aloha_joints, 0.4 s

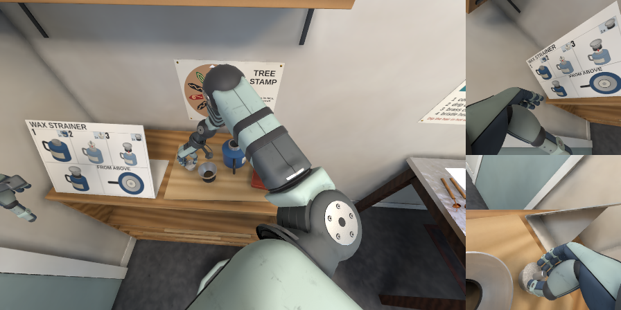R joints 116 8 -17 89 -46 -7 -53, 540 -209 57, 0 0 -100, 58 82 0, 27, tips 13 20 104, 18 60 106, 3 58 105, -11 58 102. L joints 136 37 64 107 68 -1 -21, 532 175 298, 0 0 -100, -100 0 0, 81, tips 13 10 103, 18 -89 104, 3 -89 105, -11 -90 102. Torso joints 794. Base. Head -44 52. Camera 109 -52 660, 44 -42 -79, -69 -72 0
[2.368, 0.638, 1.112, 1.866, 1.184, -0.011, -0.368, 1.00, 0.013, 0.010, 0.103, 0.018, -0.089, 0.104, 0.003, -0.089, 0.105, -0.011, -0.090, 0.102, 2.021, 0.137, -0.296, 1.548, -0.804, -0.118, -0.928, 0.33, 0.013, 0.020, 0.104, 0.018, 0.060, 0.106, 0.003, 0.058, 0.105, -0.011, 0.058, 0.102, 0.794, 0.000, 0.000, 0.000, -0.767, 0.914]

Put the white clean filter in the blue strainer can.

[2.368, 0.638, 1.112, 1.866, 1.184, -0.011, -0.368, 1.00, 0.013, 0.010, 0.103, 0.018, -0.089, 0.104, 0.003, -0.089, 0.105, -0.011, -0.090, 0.102, 2.021, 0.138, -0.295, 1.548, -0.805, -0.119, -0.928, 0.17, 0.013, 0.025, 0.104, 0.017, 0.051, 0.105, 0.003, 0.051, 0.105, -0.011, 0.047, 0.102, 0.794, 0.000, 0.000, 0.000, -0.766, 0.913]
